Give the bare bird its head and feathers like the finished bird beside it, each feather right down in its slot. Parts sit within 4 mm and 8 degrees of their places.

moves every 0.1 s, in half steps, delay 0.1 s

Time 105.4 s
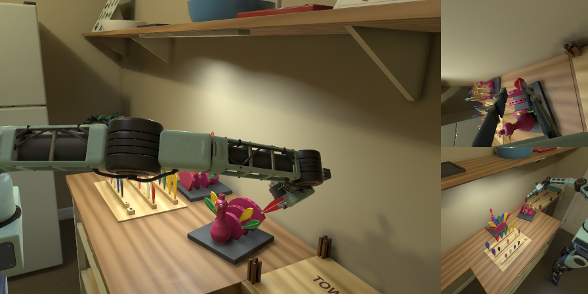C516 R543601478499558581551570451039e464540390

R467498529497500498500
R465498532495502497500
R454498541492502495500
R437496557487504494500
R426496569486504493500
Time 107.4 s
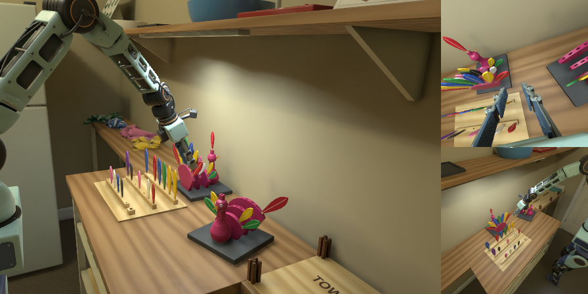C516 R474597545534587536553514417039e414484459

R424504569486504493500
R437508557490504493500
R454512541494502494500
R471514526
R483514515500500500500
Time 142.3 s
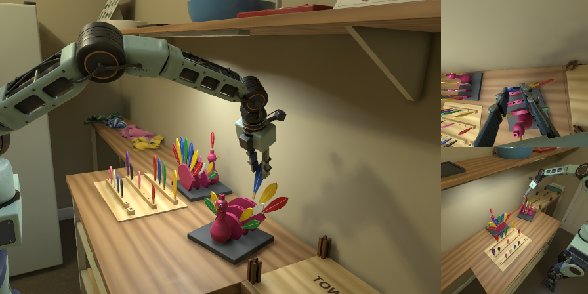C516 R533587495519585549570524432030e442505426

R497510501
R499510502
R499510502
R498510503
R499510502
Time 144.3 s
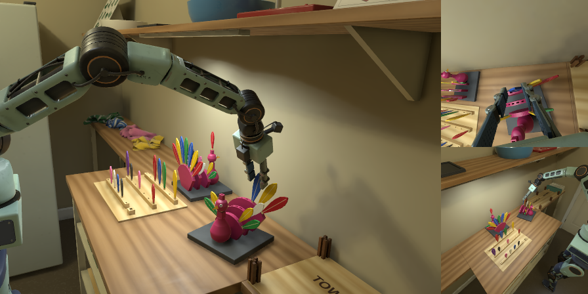C516 R531595496519585549569524432037e443507426

R502490497
R505480496
R506464494
R504458493500500500503
R494458491
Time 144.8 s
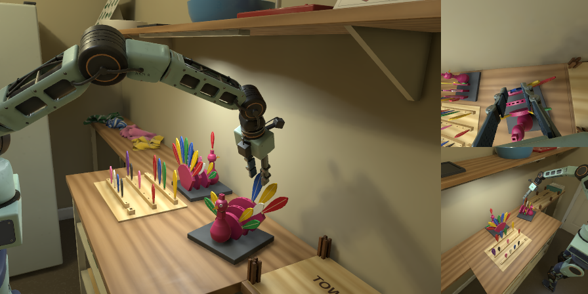C516 R532591495519585549569524432037e442506426

R477466495
R463482509
R456498526
R453504536497500501500
R450506544494502501500
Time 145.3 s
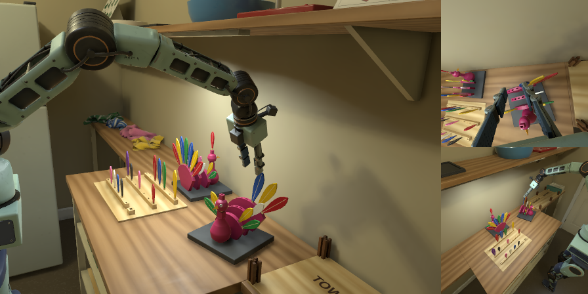C516 R525584497519585549569524432040e437498426

R442508555494502501500
R435510567494502501500
R429510576493504503500
R425512582492504502500
R426512583490504501500
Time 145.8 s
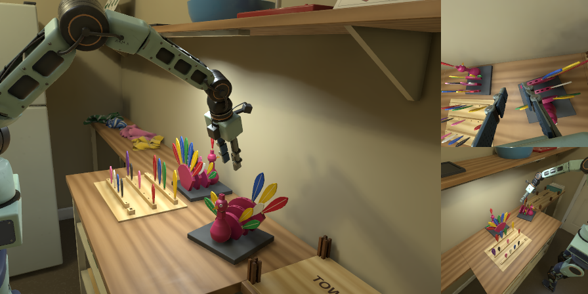C516 R508586515519588544567521428040e428488439

R429512580489506502500e472484565
R427510579491506503500
R427512579491506503500
R426512581489506502500
R428512582489506502500
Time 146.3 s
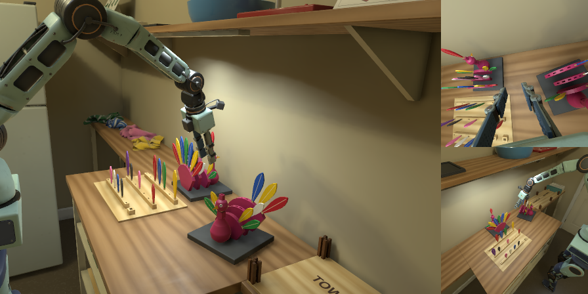C516 R490589536520591535563516424040e422485454

R428510582489506502500
R429512580490506501500
R426512581490506501500
R427512579489506502500
R428510582491506503500
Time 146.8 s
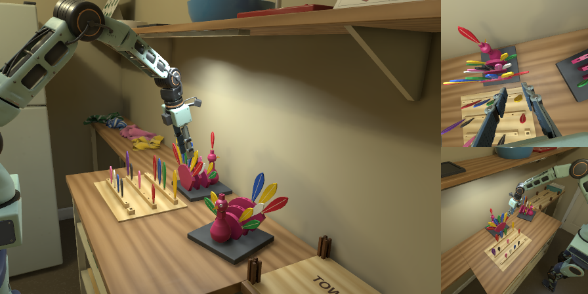C516 R470592558520595525558509419040e413487475

R428512582492506502500
R429512580492506502500
R428512582492504502500
R429512580493504500500
R429514580494504501500
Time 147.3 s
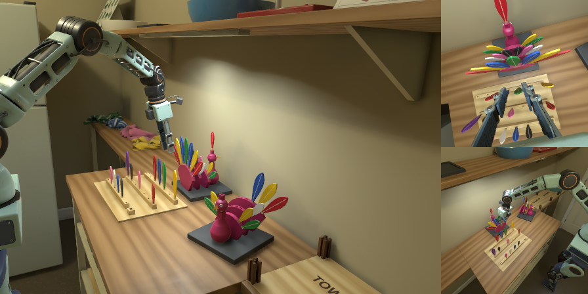C516 R451595581518597515553503416040e405498494

R437514567494504501500
R452516552
R470518535
R486518517
R493514507
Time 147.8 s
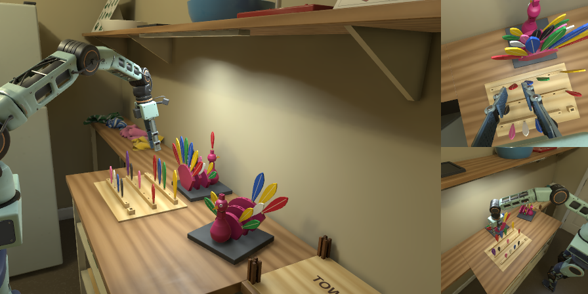C516 R435600598518598510551499414040e398512509

R495506504
R498504503
hold
R500500500
hold
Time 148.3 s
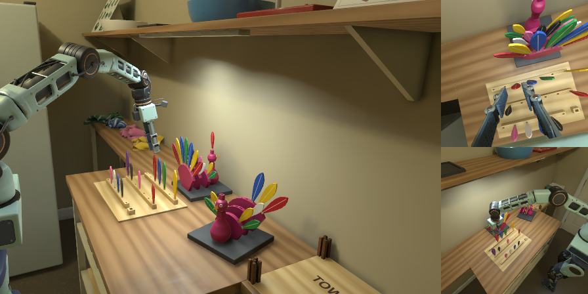C516 R435601599518598511551500414040e398513509

hold
hold
hold
R501522498
R502544497499500502500
R501554498
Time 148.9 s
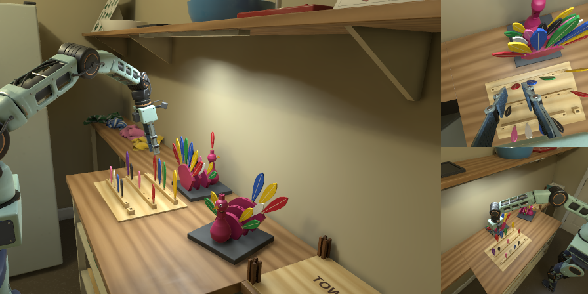C516 R435604598518598511551500414040e398513509

R500552500
R498540499
R500526500
hold
hold
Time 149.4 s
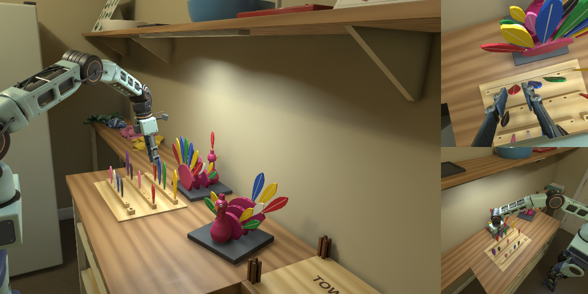C516 R435615598518598510551500414040e399518511

R500500500
R500500500500500500460
hold
hold
hold
hold
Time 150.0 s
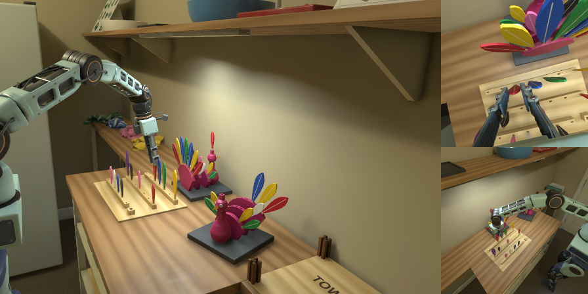C516 R435615598518598510551500414031e399518511

hold
R500496500
R500488500
R500476500
R500464500
R514452497
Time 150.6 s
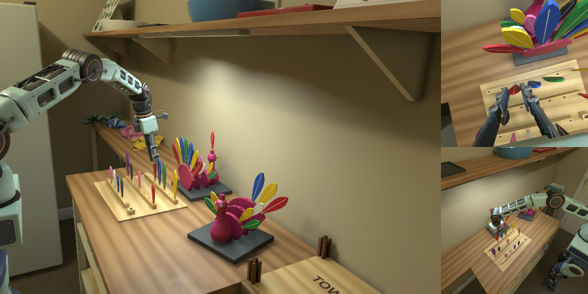C516 R435613598518598510551500414030e398517511

R540444493498500499500
R562446478495498497500
R572458456488496492500e525488480
R570470433484494487500e520474477
R566478421480492482500e508464474
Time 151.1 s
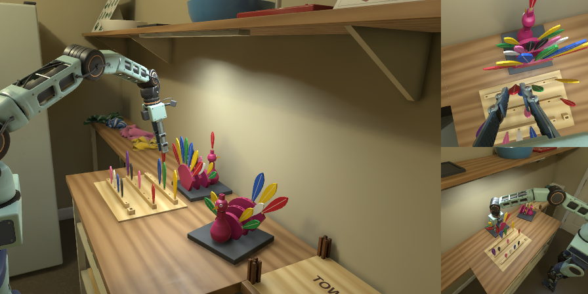C516 R446599593520598507553495415030e402514507

R560482412477490480500
R552484410474490481500
R549488407473490480500
R549492407472490477500
R547496409472490477500
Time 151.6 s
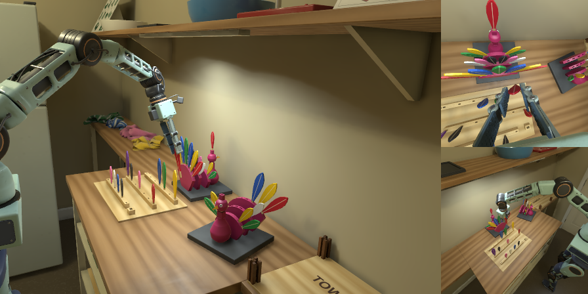C516 R462595570536593490557469424030e402503500

R549500410472490477500
R556504410473490480500
R560506415476490482500
R571512424478492483500
R579520442482492484500
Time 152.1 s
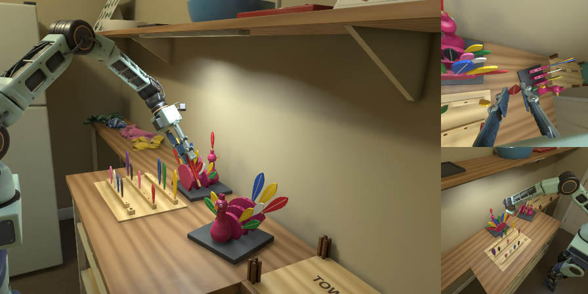C516 R476595545555579473555441441030e399497497

R577526459484494487500
R565522473489496491500
R546514485
R529506488499498497500
R518502490
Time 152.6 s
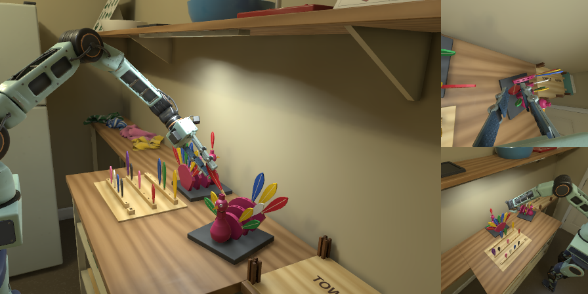C516 R494600534564569466551429451030e404503500

R509500494
R505500496
hold
hold
hold
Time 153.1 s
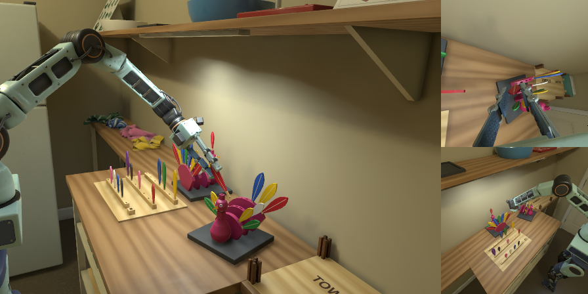C516 R497600532564569467551429451030e405503499

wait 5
R503502499500502500500
R507506497
R508508495
R506508494
R506506494
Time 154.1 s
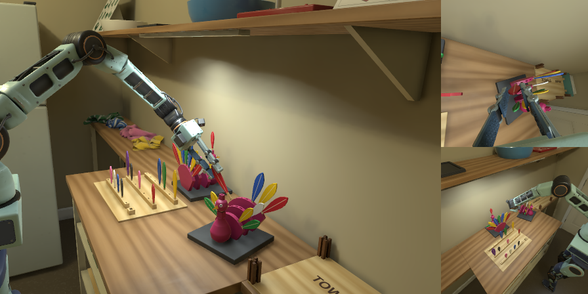C516 R498601532564569466550429451030e406504499

R506506494
R506508494
R504508493
R506508494
R506508494
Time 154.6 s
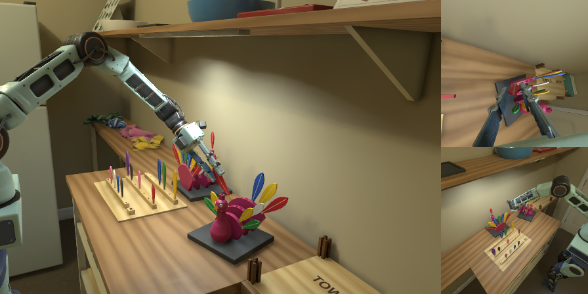C516 R499603530564569466550429451030e407505499

R506508494
R506508494
R505508496
R504506498
R501502498
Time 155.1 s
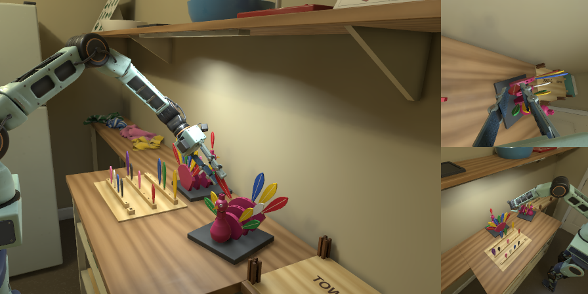C516 R501605529564569466550429451030e408506499

hold
hold
R501502498500500500513
hold
hold
hold
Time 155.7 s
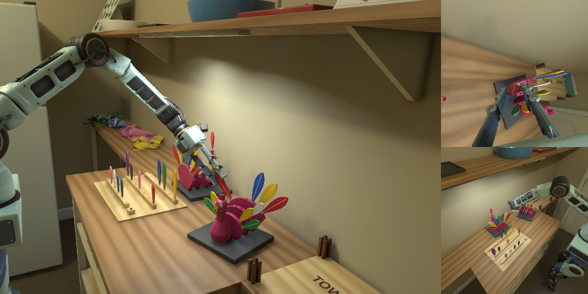C516 R501605529564569466550429451041e408506499

R498496503
R493490507
R486480515
R477470521
R466462530502502501495
